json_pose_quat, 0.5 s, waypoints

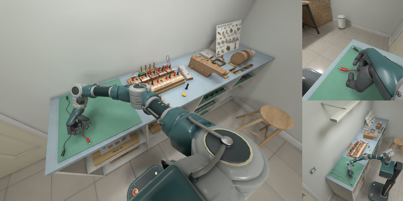R 498 131 860, -51 -4 -86, -6 100 -1, 12, tips 17 28 107, 18 66 108, 6 43 74, -10 40 66, -22 39 59. Base. Head -36 52. Camera 116 -45 1397, 50 -36 -79, -58 -81 0
{"arm": {"position": [0.498, 0.131, 0.860], "rotation": [0.266, 0.029, -0.963, 0.013], "gripper": 0.012, "thumb": [0.017, 0.028, 0.107], "index": [0.018, 0.066, 0.108], "middle": [0.006, 0.043, 0.074], "ring": [-0.010, 0.040, 0.066], "little": [-0.022, 0.039, 0.059]}, "base": [0.000, 0.000, 0.000], "head": [-0.621, 0.900]}

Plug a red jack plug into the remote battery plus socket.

{"arm": {"position": [0.497, 0.135, 0.832], "rotation": [0.282, 0.034, -0.959, 0.013], "index": [0.018, 0.066, 0.107], "little": [-0.021, 0.039, 0.059]}, "head": [-0.622, 0.902]}
